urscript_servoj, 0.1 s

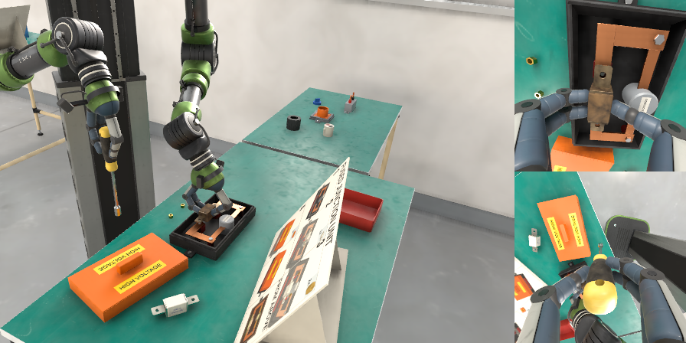R joints -43 -25 141 -18 -80 -155, 297 -64 266, 0 0 -100, -96 -27 0, 22, tips 0 -21 145, 12 16 146, -12 20 145. L joints -29 -24 102 -40 -64 -102, 322 162 41, 0 0 -100, 81 58 0, 23, tips 0 20 128, 12 -21 130, -12 -21 130. Torso joints 838. Base. Camera 1154 -188 685, -75 44 -49, 48 87 6
servoj([-0.7513, -0.4313, 2.4564, -0.3061, -1.3920, -2.7118]) # right
rq_move(211) # right
set_thumb([0.000, -0.021, 0.145]) # right
set_index([0.012, 0.016, 0.146]) # right
set_middle([-0.012, 0.020, 0.145]) # right
servoj([-0.5010, -0.4206, 1.7825, -0.6995, -1.1194, -1.7834]) # left
rq_move(208) # left
set_thumb([0.000, 0.020, 0.128]) # left
set_index([0.012, -0.021, 0.130]) # left
set_middle([-0.012, -0.021, 0.130]) # left
set_torso([0.838])
set_base([0.000, 0.000, 0.0000])

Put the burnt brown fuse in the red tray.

rq_move(240) # right
set_thumb([0.000, 0.006, 0.133]) # right
set_index([0.012, -0.005, 0.137]) # right
set_middle([-0.012, -0.004, 0.136]) # right
servoj([-0.4898, -0.4410, 1.8759, -0.6793, -1.1800, -1.8295]) # left
rq_move(238) # left
set_thumb([0.000, 0.013, 0.125]) # left
set_index([0.012, -0.014, 0.128]) # left
set_middle([-0.012, -0.015, 0.128]) # left
set_base([0.000, 0.000, 0.0004])
